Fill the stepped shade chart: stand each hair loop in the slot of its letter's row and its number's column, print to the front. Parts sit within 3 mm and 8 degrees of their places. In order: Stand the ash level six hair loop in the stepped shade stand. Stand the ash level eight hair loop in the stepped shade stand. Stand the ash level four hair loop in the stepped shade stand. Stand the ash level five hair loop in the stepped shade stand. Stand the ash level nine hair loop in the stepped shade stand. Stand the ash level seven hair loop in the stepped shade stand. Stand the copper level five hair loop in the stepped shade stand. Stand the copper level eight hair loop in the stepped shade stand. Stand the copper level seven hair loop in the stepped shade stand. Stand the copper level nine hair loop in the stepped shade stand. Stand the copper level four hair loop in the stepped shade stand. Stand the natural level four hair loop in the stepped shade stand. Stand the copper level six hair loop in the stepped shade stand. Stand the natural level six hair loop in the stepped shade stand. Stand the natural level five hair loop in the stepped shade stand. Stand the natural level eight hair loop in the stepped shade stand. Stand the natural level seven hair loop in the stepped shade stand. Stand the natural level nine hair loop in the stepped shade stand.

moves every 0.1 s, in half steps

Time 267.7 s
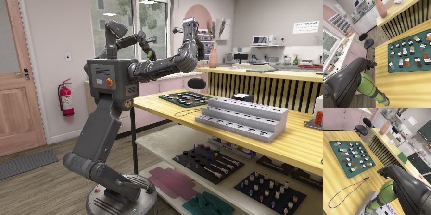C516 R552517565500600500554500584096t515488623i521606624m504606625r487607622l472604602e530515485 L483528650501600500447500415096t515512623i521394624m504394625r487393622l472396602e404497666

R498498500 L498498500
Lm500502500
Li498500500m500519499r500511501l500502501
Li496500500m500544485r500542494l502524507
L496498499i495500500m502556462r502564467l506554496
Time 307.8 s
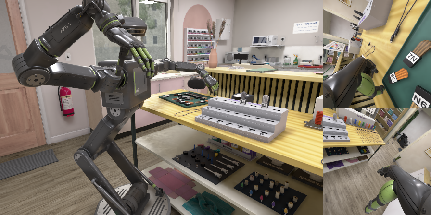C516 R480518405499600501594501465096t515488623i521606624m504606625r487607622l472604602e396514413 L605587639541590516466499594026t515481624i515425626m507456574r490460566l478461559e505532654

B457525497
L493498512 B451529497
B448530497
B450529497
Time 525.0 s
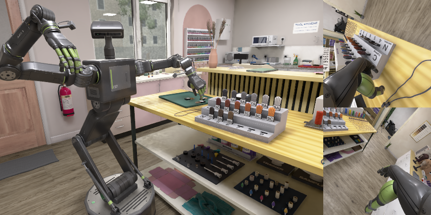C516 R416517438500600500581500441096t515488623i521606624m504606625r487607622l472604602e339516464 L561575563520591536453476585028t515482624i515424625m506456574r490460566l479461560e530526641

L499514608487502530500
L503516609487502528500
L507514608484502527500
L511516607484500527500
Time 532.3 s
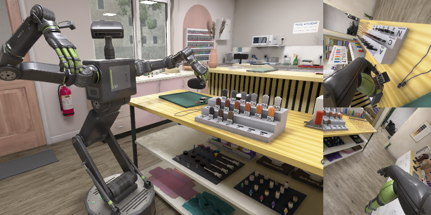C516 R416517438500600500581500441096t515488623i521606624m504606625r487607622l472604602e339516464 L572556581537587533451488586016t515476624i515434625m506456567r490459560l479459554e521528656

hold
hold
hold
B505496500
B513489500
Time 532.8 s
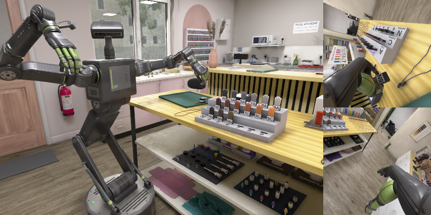C516 R416517438500600500581500441096t515488623i521606624m504606625r487607622l472604602e339516463 L572556581537587533451488586016t515476624i515434625m506456567r490459560l479459554e521528655

B523480500
B532473499
B539468499
B544464500
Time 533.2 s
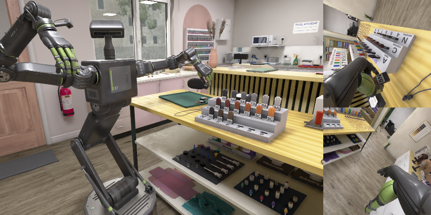C516 R419517425500600500581500441096t515488623i521606624m504606625r487607622l472604602e343517446 L575556567537587533451488586016t515476624i515434625m506456567r490459560l479459554e526528638

B547460500
B548459499
B547460499
B545462500
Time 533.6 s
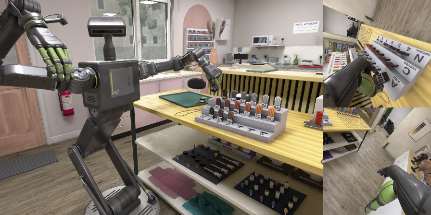C516 R426517398500600500581500441096t515488623i521606624m504606625r487607622l472604602e349516420 L582556540537587533451488586016t515476624i515434625m506456567r490459560l479459554e532528611

B541466500
B535471499
B528477499
B519484500
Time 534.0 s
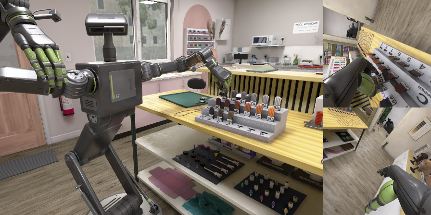C516 R431518373500600501581501441096t515488623i521606624m504606625r487607622l472604602e354516400 L588556515537587534451487586016t515476624i515434625m506456567r490459560l479459554e537528591

B509492500
hold
hold
hold
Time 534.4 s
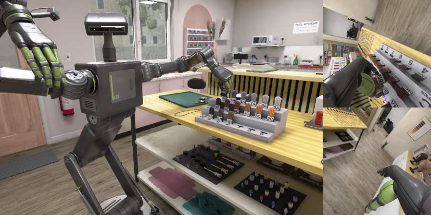C516 R432517371500600500581500441096t515488623i521606624m504606625r487607622l472604602e355516397 L588556513537587533451488586016t515476624i515434625m506456567r490459560l479459554e538528589

hold
hold
hold
hold
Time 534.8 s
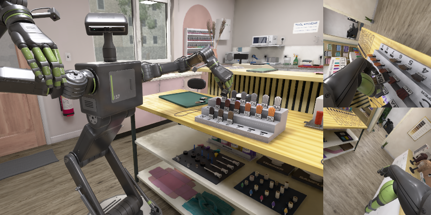C516 R432517371500600500580500441096t515488623i521606624m504606625r487607622l472604602e355516397 L588556513537587533451488586016t515476624i515434625m506456567r490459560l479459554e538528588

hold
L500496500
L504488491501500498500
L511482479502498493500
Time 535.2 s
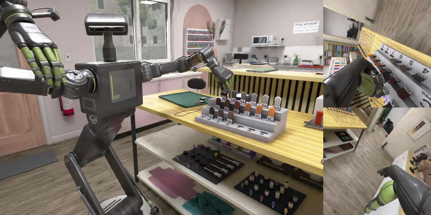C516 R432517371500600500581500441096t515488623i521606624m504606625r487607622l472604602e355516397 L588555513537587533451488586016t515476624i515434625m506456567r490459560l479459554e539528587

L520496458505494486500
L527520437509492477500
L530540426511492472500t501494499
L532552424511490470500
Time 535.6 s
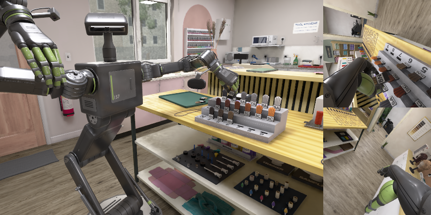C516 R432517371500600500580500441096t515488623i521606624m504606625r487607622l472604602e355516397 L595558500548578541445490583016t515476624i515434625m506456567r490459560l479459554e547527575

L532558424513490470500t501492499i501506499r500499499
L532562426513492470500t501491498i501508498m500499498r500499498l500500499e535518402
L533564427515492469500t501491498i501509498l500500498e528522400
L534566431515492469500t501490498i501511498m500499497r500499498e521528396
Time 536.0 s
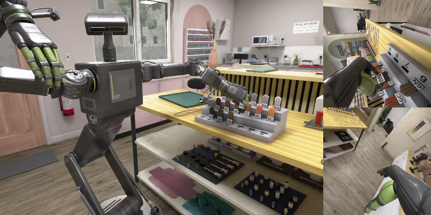C516 R432517371500600500580500441096t515488623i521606624m504606625r487607622l472604602e355516397 L602569486559563551438494579016t515475624i515433625m506456566r490458559l479459553e555531553

L530564441513492470500t501489497i502512497r499499498l500499498
L527560454512492474500
L523552476508496483500m500500499
L515540496504498491500i501511497
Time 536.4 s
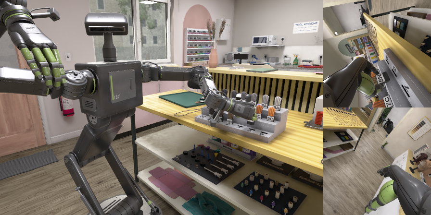C516 R432518371500600500580500441096t515488623i521606624m504606625r487607622l472604602e355516397 L609584473566544560433499574016t515475624i516434626m507455563r489457556l478458551e556539535

L507520504t500490498i500509498
Lt500494499i500505499
Lt500495499i500504499m500500502r500500501l501501501
Li501505499r500501502l501501502
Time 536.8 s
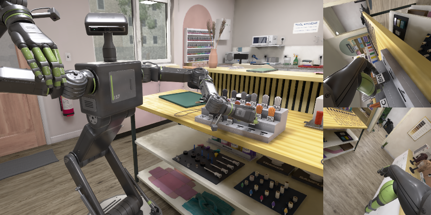C516 R432517371500600500581500441096t515488623i521606624m504606625r487607622l472604602e355516397 L610586473567543561433500574016t515475624i515433626m507455563r489457556l478458551e556540534

L501500504m500501503
Lr500501502
L501502504502502500500
L499504504
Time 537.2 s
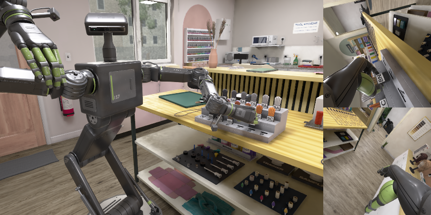C516 R432518371500600500580500441096t515488623i521606624m504606625r487607622l472604602e355516397 L610587473567542561433500574016t515475624i515433626m507456566r490458559l479459553e556540535

L499508504502504500500
L499510504
L501510504
L500510502
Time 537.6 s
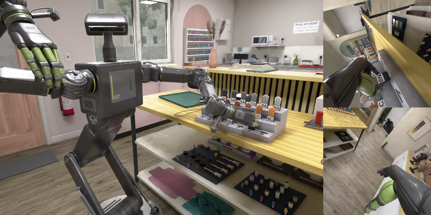C516 R432518371500600500580500441096t515488623i521606624m504606625r487607622l472604602e355516397 L610589474568542560434499575016t515475624i515433626m507456566r490459559l479459553e556541535

L499510502
L499508502
L501508504
L500510502
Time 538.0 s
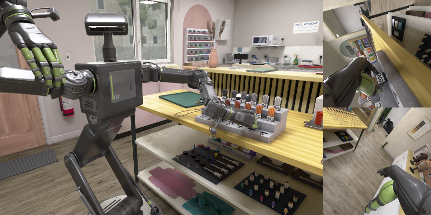C516 R432518371500600500581500441096t515488623i521606624m504606625r487607622l472604602e355516397 L610591474568542560434499576016t515475624i515433626m507456566r490459559l479459553e556543535

L500510502
hold
L499500504
L499500504500502500500m500500501l500500501
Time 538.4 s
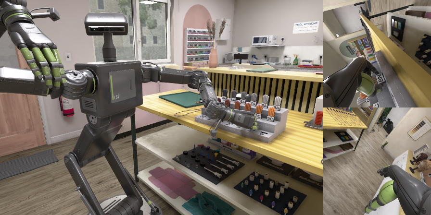C516 R432518371500600500581500441096t515488623i521606624m504606625r487607622l472604602e355516397 L610593474568542560434499575016t515475624i515433626m507456566r490459559l479459553e556544534

hold
Lt500496500
Lt500498500i500502500
Lt500501500i500499500m500500499l500500499
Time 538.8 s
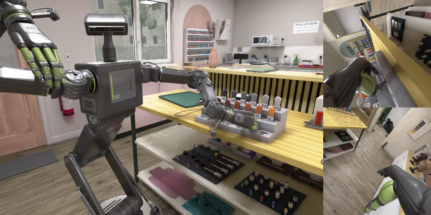C516 R432518371500600500580500441096t515488623i521606624m504606625r487607622l472604602e355516397 L610593474569541559435499576016t515475624i515433626m507456567r490459559l478459554e556544535

Lt500503500i500497500
Lt500505500i500495500
Li500496500
Lt500501500i500496500m500500503r500500502l501501502
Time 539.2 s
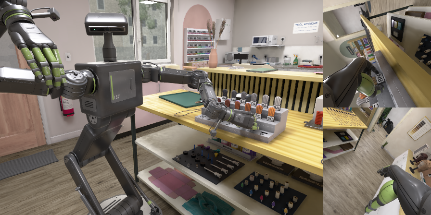C516 R432518371500600500581500441096t515488623i521606624m504606625r487607622l472604602e355516397 L610593474569542559435499576023t515480624i515428626m507456566r490459559l478459553e556544535

Lm500500506r500501504l501501504
Lm500500506r500501505l500500503
L493486496498498499500i500500499m500500505r500501504l500500503e500492494
L482470488493496498500e501486487
